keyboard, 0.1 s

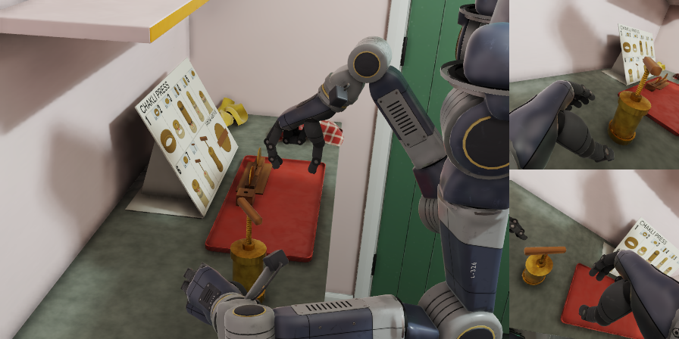R 88 466 994, 0 100 0, -94 0 34, 51, tips 15 14 124, 24 80 125, 6 80 125, -10 40 66, -21 39 60. L -25 622 820, 26 61 75, 84 23 -49, 88, tips 15 5 124, 21 -98 125, 4 -99 125, -13 -99 121, -27 -96 107. Base. Camera 1511, 1 44 90, 100 -3 0

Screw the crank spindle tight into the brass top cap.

R> x1 L> a1 r1 x1
